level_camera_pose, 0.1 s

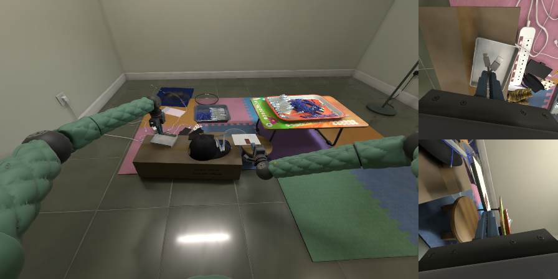R 257 652 692, -5 14 99, 0 -99 14, 1. L -314 652 822, 0 100 0, 25 0 97, 7. Camera 903, 0 66 75, 100 0 0
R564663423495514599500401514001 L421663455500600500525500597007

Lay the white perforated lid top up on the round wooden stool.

R576671423496514599500401514000 L421663455500600500525500597004
